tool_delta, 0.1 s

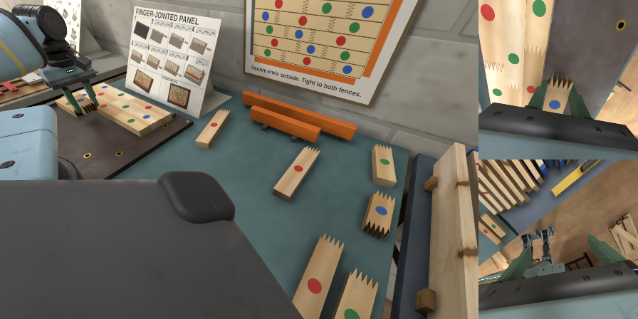R 307 84 -248, 0 100 0, 54 0 -84, 110. L -457 313 562, -1 100 0, -58 0 -81, 39. Base. Head 57 44. Camera 1242, 0 69 72, 100 0 0

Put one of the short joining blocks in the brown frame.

R500500500 L501500505500500499493 B500500500
